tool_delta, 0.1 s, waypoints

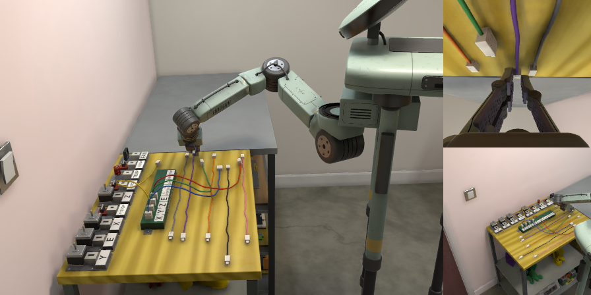R -140 712 1543, 1 74 68, -100 0 1, 12. Base. Camera 754, -2 42 91, 100 5 0

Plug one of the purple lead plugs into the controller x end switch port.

R491501494500511500488 B501499500
